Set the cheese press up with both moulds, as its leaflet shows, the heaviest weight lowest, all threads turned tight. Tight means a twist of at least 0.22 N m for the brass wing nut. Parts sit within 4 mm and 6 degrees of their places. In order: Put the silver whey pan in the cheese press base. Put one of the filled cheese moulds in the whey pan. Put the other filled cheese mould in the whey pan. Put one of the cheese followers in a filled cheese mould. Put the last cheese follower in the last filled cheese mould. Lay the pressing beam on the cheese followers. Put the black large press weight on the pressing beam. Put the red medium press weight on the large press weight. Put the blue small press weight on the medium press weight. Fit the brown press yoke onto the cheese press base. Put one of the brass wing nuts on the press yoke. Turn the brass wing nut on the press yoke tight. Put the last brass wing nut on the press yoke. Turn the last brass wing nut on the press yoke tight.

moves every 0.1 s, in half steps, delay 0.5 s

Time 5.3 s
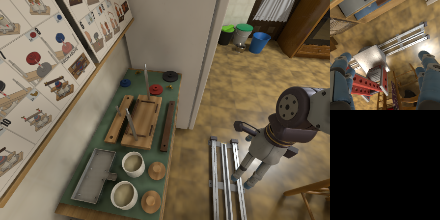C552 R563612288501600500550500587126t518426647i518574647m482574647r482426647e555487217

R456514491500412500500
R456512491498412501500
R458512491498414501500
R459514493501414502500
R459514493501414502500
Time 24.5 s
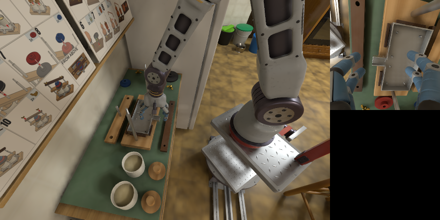C552 R488641351488599500401488498095t518443648i518554648m482554648r482446648e542498342

R452496407501478496500
R438500418499478496500
R428508428498480494500
R430514441501482496500
R444520455501486496500
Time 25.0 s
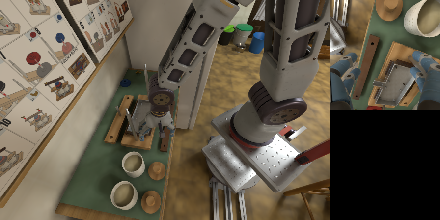C552 R491637324490600500403491477108t518438646i518561647m482561647r482439647e548494328

R460520469499490496500
R479512485499494498500
R493504496
hold
hold
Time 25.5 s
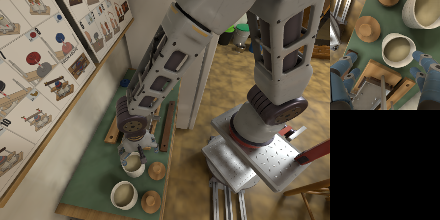C552 R474638304495600500409495459108t518438646i518562647m482561647r482439647e537501318

R493518496500496500500t500504500i500499500m500499500r500502500
R483536492499492498500t500508500i500496500m500495500r500505500
R485546492501492496500t500507500
R495542495501492496500t500503500i500495500m500495500r500505500
R499528498i500495500m500495500r500505500
Ri500495500m500495500r500505500
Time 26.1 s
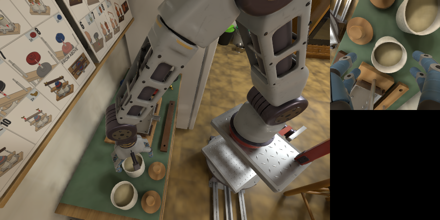C552 R471640301497600500410497456108t518438646i518562647m482561647r482439647e531505315

Rt500502500i500495500m500495500r500505500
Rt500503500i500495500m500495500r500505500
Rt500504500i500495500m500495500r500505500
Rt500504500i500495500m500495500r500505500
Rt500503500i500495500m500495500r500505500
